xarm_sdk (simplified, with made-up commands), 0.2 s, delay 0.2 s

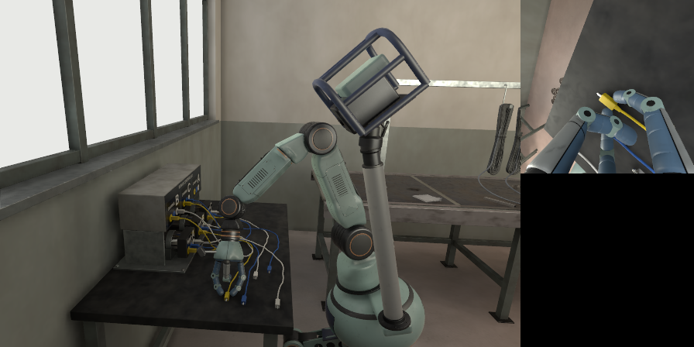R 389 200 22, 0 41 -91, 0 -91 -41, 29, tips 0 28 102, 17 9 147, -17 10 146. Base. Camera 253 1047 599, 5 -97 -24, -100 -6 3
arm.set_servo_cartesian([389.3, 199.8, 21.6, -155.5, -0.3, 0.0])
arm.set_gripper_position(172)
arm.move_thumb(0.0, 28.4, 101.9)
arm.move_index(16.6, 9.4, 146.5)
arm.move_middle(-17.1, 9.7, 146.3)
base.move(0.0, 0.0, 0.0)

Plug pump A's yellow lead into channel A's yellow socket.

arm.set_servo_cartesian([389.1, 200.8, 18.8, -155.5, -0.4, 0.0])
arm.set_gripper_position(167)
arm.move_index(16.8, 9.0, 146.4)
arm.move_middle(-15.5, 9.7, 147.3)
base.move(0.1, 0.0, 0.0)
